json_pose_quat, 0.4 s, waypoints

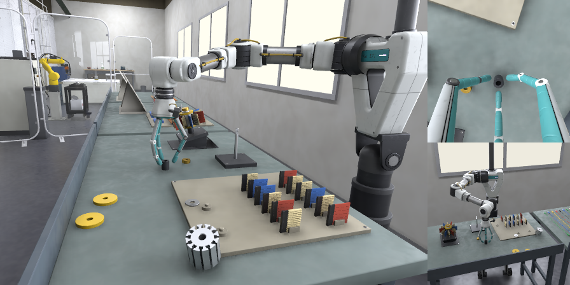R 672 -132 874, 0 0 -100, 100 -7 0, 42, tips 0 -27 199, 24 14 200, -24 14 200. Base. Camera 646 798 1179, -14 -96 -25, -99 13 4
{"arm": {"position": [0.672, -0.132, 0.874], "rotation": [0.001, 0.732, 0.681, -0.002], "gripper": 0.042, "thumb": [0.000, -0.027, 0.199], "index": [0.024, 0.014, 0.200], "middle": [-0.024, 0.014, 0.200]}, "base": [0.000, 0.000, 0.000]}

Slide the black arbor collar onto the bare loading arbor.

{"arm": {"position": [0.672, -0.132, 0.864], "rotation": [0.001, 0.732, 0.681, -0.001], "thumb": [0.000, -0.028, 0.200], "index": [0.023, 0.014, 0.200], "middle": [-0.023, 0.014, 0.200]}}
